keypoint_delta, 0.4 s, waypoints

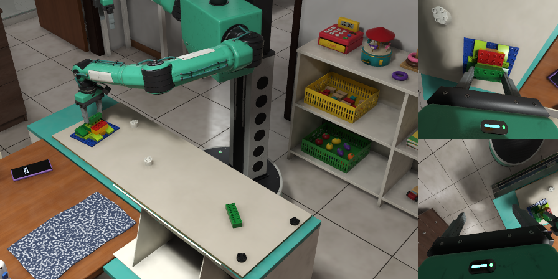R -459 900 2112, 1 100 0, 51 0 -86, 110. L -480 1131 1709, 0 100 0, -58 0 -81, 63. Base. Camera 1224, -1 59 81, 100 1 0

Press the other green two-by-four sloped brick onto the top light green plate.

L495511501508500507497499492
